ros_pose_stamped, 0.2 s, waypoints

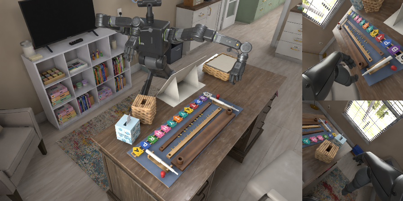R 430 76 1148, 0 0 -100, 100 0 0, 96, tips 15 -12 123, 21 106 124, 4 106 125, -13 107 122, -28 104 102. L 286 750 1039, -19 17 -97, -92 30 23, 25, tips 15 -27 124, 23 -67 125, 7 -67 125, -10 -41 66, -21 -39 60. Base. Camera 1621 761 1838, -71 -33 -62, -42 91 -1
right_pose: {position: {x: 0.4299, y: 0.0762, z: 1.1482}, orientation: {x: -0.707, y: -0.707, z: 0.003, w: 0.000}}
right_gripper: {position: 0.0960}
right_thumb: {thumb_x: 0.0149, thumb_y: -0.0120, thumb_z: 0.1231}
right_index: {index_x: 0.0211, index_y: 0.1056, index_z: 0.1242}
right_middle: {middle_x: 0.0039, middle_y: 0.1063, middle_z: 0.1253}
right_ring: {ring_x: -0.0126, ring_y: 0.1067, ring_z: 0.1216}
right_little: {little_x: -0.0282, little_y: 0.1044, little_z: 0.1022}
left_pose: {position: {x: 0.2861, y: 0.7497, z: 1.0392}, orientation: {x: 0.576, y: -0.807, z: -0.127, w: 0.026}}
left_gripper: {position: 0.0253}
left_thumb: {thumb_x: 0.0151, thumb_y: -0.0268, thumb_z: 0.1245}
left_index: {index_x: 0.0234, index_y: -0.0668, index_z: 0.1250}
left_middle: {middle_x: 0.0068, middle_y: -0.0674, middle_z: 0.1250}
left_ring: {ring_x: -0.0099, ring_y: -0.0406, ring_z: 0.0663}
left_little: {little_x: -0.0214, little_y: -0.0392, little_z: 0.0599}
base: {forward: 0.0000, left: 0.0000, turn_left: 0.000}

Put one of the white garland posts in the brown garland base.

right_pose: {position: {x: 0.4298, y: 0.0766, z: 1.1482}, orientation: {x: -0.707, y: -0.707, z: 0.003, w: 0.000}}
left_pose: {position: {x: 0.2992, y: 0.7306, z: 0.9918}, orientation: {x: 0.588, y: -0.809, z: -0.027, w: 0.006}}
left_gripper: {position: 0.0255}
left_thumb: {thumb_x: 0.0152, thumb_y: -0.0265, thumb_z: 0.1245}
left_index: {index_x: 0.0234, index_y: -0.0670, index_z: 0.1250}
left_little: {little_x: -0.0211, little_y: -0.0392, little_z: 0.0600}
base: {forward: 0.0000, left: -0.0001, turn_left: 0.000}
